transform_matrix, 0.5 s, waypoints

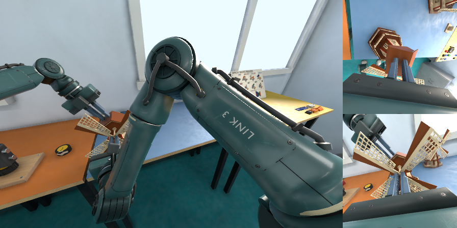R 479 37 161, 100 0 1, 0 -100 1, 6. L 587 66 210, 0 -50 -86, 0 -86 50, 13. Base. Camera 112 -35 450, 80 -33 -50, -38 -92 0
right matrix: -0.006 0.001 1.000 0.479 0.008 -1.000 0.001 0.037 1.000 0.008 0.006 0.161; gripper: 0.006
left matrix: 1.000 0.001 -0.004 0.587 -0.001 -0.864 -0.504 0.066 -0.003 0.504 -0.864 0.210; gripper: 0.013
base: 0.000 0.000 0.000

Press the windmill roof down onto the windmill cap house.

right matrix: 0.002 0.001 1.000 0.493 0.005 -1.000 0.001 0.037 1.000 0.005 -0.002 0.160; gripper: 0.000
left matrix: 1.000 0.003 -0.009 0.588 -0.002 -0.870 -0.493 0.066 -0.009 0.493 -0.870 0.203; gripper: 0.012
